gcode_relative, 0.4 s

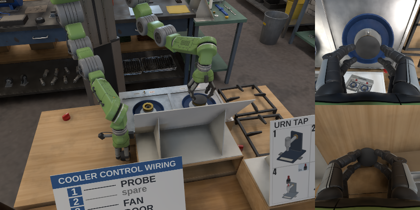R 629 -302 41, 0 0 -100, -82 57 0, 28, tips 19 -21 146, 18 23 147, -18 25 146, -18 -26 147. L 661 138 169, 1 0 -100, 48 88 1, 57, tips 18 37 147, 18 -36 147, -18 -36 147, -18 35 147. Base. Camera 1208 -577 880, -58 47 -66, 64 77 -1

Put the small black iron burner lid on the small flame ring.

T1 G91 G1 X-39.4 Y19.0 Z77.0 A0.0 B0.0 C0.0 S13.6
T2 G91 G1 X28.9 Y14.4 Z3.2 A-2.7 B-5.6 C18.3 S27.1
T2 M100 (thumb) 0.0 -12.2 -0.9
T2 M100 (index) 0.0 11.9 -1.4
T2 M100 (middle) 0.0 11.7 -1.4
T2 M100 (ring) 0.0 -11.7 -1.4
